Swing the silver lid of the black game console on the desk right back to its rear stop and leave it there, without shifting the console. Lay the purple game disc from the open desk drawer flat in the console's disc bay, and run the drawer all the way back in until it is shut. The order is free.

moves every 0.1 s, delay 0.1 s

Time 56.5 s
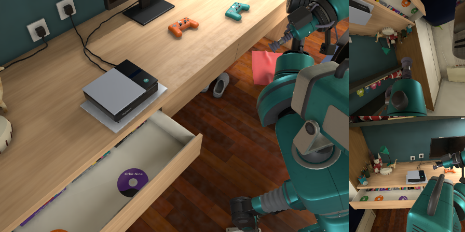C553 R553601371420553473530497405040e596614443

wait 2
R498500502498502500500
R495500505496504499500
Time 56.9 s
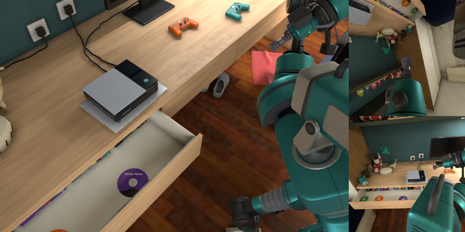C553 R553601371420553473530497405040e596614443

R492500509493507498500
R489500513490509498500e502507504
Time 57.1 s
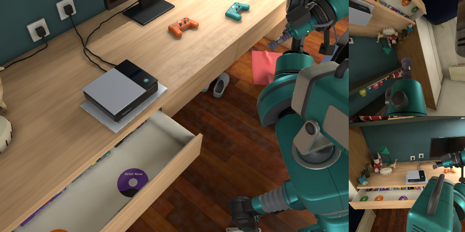C553 R552601372419553474527494404040e596614444

R486500516487512498500e503509505
R483501519484514498500e502510506
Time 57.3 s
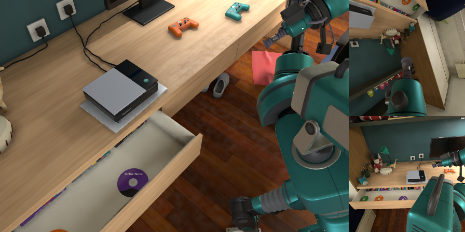C553 R549601375418552475521487403040e596615444

R480503522481516497500e501512507
R478505526479519496500e501513507
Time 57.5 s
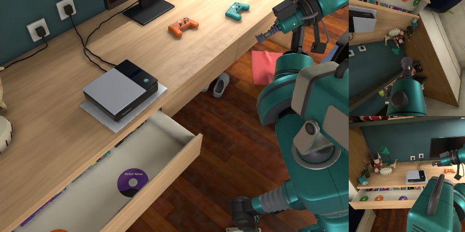C553 R546602379417551478510475404040e597618446

R477507529477521496500e500514507
R475509531475521496500e499517509
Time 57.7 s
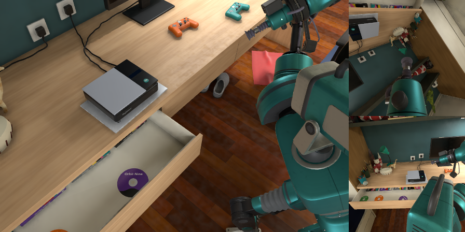C553 R541603384416551482496459409040e597621447

R473513533473522496500e498519509
R472517534471524495500e497520509
